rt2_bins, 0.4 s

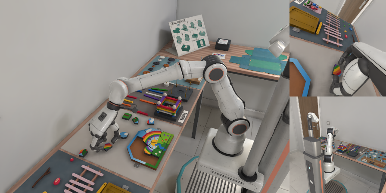R 574 420 11, -5 -1 -100, 36 93 -2, 26, tips 23 33 155, 24 100 157, 9 62 104, -14 58 90, -31 57 81. Camera 88 960 787, 38 -73 -57, -89 -46 -1

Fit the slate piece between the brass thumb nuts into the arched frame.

0 128 129 132 138 128 127 205 128 128 128 128 128 128 128 128 128 128 127 130 128 128 130
